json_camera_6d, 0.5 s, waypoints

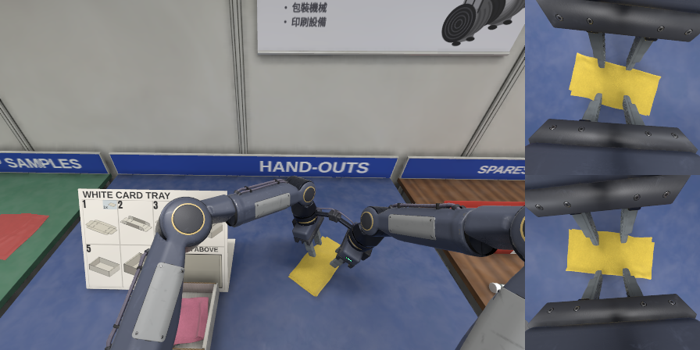R 223 246 730, -22 62 75, 53 -57 63, 37. L 163 224 761, 30 82 49, -52 57 -63, 38. Base. Camera 1511, 0 -80 -61
{"right": {"position": [0.223, 0.246, 0.730], "rotation": [-0.821, -0.534, 0.200, 0.526, -0.573, 0.629], "gripper": 0.037}, "left": {"position": [0.163, 0.224, 0.761], "rotation": [0.797, 0.067, -0.600, -0.525, 0.568, -0.634], "gripper": 0.038}, "base": [0.000, 0.000, 0.000]}

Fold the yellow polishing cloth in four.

{"right": {"position": [0.214, 0.245, 0.733], "rotation": [-0.709, -0.644, 0.288, 0.659, -0.458, 0.597], "gripper": 0.040}, "left": {"position": [0.166, 0.220, 0.766], "rotation": [0.708, 0.102, -0.699, -0.658, 0.457, -0.599], "gripper": 0.040}, "base": [0.000, 0.000, 0.000]}
